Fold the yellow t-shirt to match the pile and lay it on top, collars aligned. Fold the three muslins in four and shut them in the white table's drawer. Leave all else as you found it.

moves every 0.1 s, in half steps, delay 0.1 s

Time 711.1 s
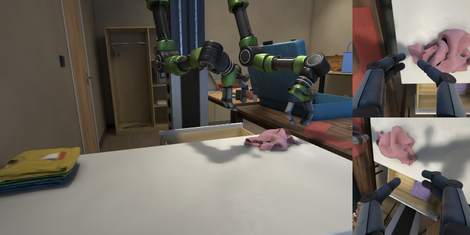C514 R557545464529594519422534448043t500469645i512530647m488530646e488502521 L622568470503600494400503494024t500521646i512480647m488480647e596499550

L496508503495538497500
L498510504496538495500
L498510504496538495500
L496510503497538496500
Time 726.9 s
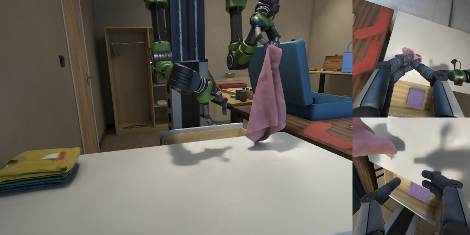C514 R538556460541588523423547457043t500469645i512530647m488530646e481503523 L588493468513583446406492466000t500506644i512495646m488498647e583504568

hold
hold
hold
hold
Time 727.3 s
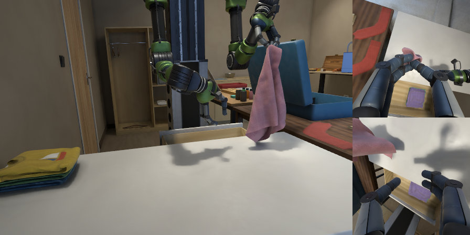C514 R538556460541588523423547457043t500469645i512530647m488530646e481503523 L588493468513583446406492465000t500506644i512495646m488498647e583504568

hold
hold
hold
hold
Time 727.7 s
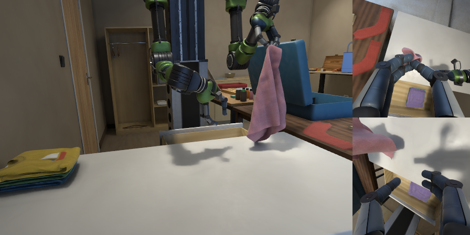C514 R538556460541588523423547457043t500469645i512530647m488530646e481503523 L588493468513583446406492465000t500506644i512495646m488498647e583504568

hold
hold
hold
hold
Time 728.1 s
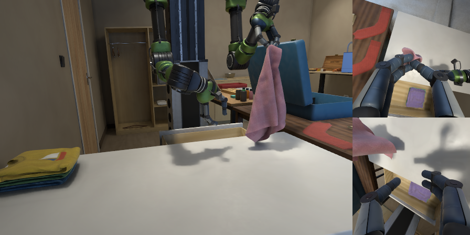C514 R538556460541588523423547457043t500469645i512530647m488530646e481503523 L588493468513583446406492466000t500506644i512495646m488498647e583504568

hold
R502498514493506501500t500497500i500503500m500504500
R504496527485510503500
R510494539478514504500i500503500
R512492542474514507500
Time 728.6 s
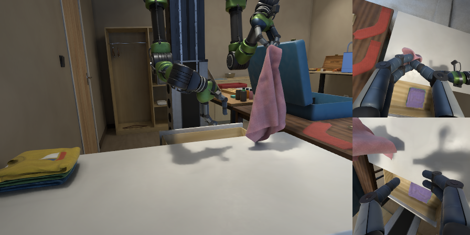C514 R538556462541589518421545457048t500467645i512532647m488532646e480503528 L588493467513583446406492466000t500506644i512495646m488498647e583504568

R519492546472514506500
R524490546471516508500
R529490549470518507500
R533488550468518506500
